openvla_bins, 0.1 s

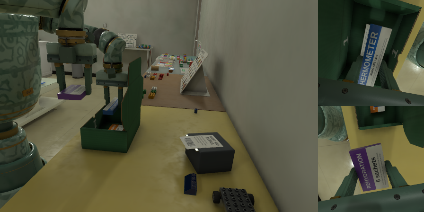R -224 -44 584, -5 94 33, 100 4 2, 57. L -167 -8 807, -5 94 34, -99 -8 8, 35. Base. Camera 1176, 5 -94 -33

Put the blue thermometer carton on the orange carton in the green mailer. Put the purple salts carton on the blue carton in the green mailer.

128 128 128 128 128 128 126 128 128 127 128 128 128 77 128 128 128
